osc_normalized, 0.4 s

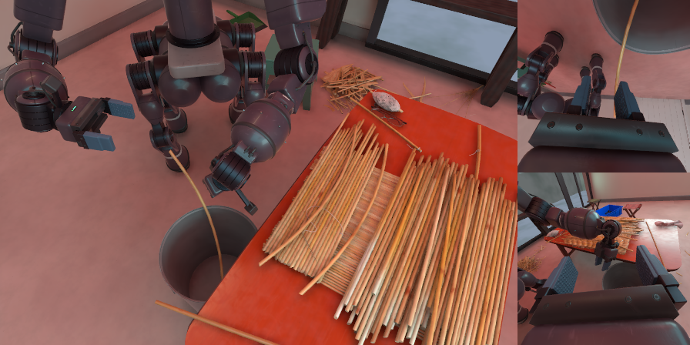R 616 -173 313, 32 94 -10, 95 -31 5, 94. L 641 22 84, -46 -18 -87, 41 -91 -2, 40. Camera 1142 34 767, -60 12 -79, 18 98 1

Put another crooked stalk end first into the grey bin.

[0.000, 0.000, 0.000, 0.000, 0.000, 0.000, -1.00, -0.049, 0.453, 0.072, -0.019, -0.353, -0.238, 0.15]
